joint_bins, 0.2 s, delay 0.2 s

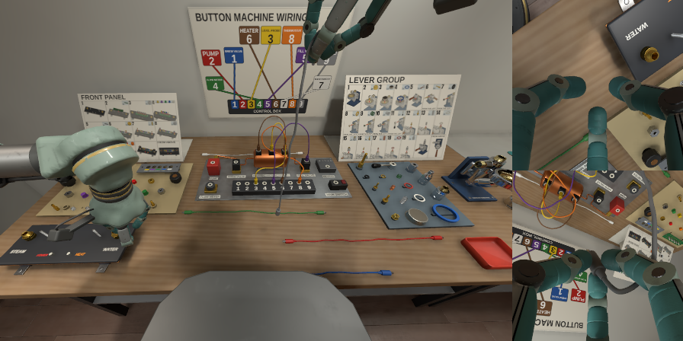R joints -34 146 86 98 -89 101 121, 431 -93 501, 43 27 -86, -16 96 23, 11, tips 0 -14 147, 11 6 148, -11 6 147. L joints 103 58 -95 140 -133 133 122, 329 308 149, 0 29 -96, 0 96 29, 25, tips 0 20 147, 17 -10 147, -18 -10 147. Torso joints 307. Base. Head 0 42. Camera 108 1 548, 74 0 -68, 0 -100 0

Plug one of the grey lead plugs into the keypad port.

128 128 128 128 128 128 128 0 128 128 128 128 128 128 128 128 128 128 128 128 128 128 128 128 43 128 128 128 128 128 128 128 128 128 128 128 128 128 128 128
